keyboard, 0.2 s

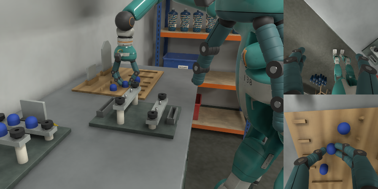R -61 298 905, 0 100 0, -96 0 27, 20, tips 0 -19 145, 12 18 146, -12 19 147. L 121 104 280, 0 100 0, -42 0 91, 126, tips 0 75 145, 12 -74 147, -12 -74 147. Base. Camera 1180, 1 36 93, 100 -2 0

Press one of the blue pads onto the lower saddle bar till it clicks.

R> x17 thumb 0 14 -7 index 0 -8 -4 middle 0 -9 -6
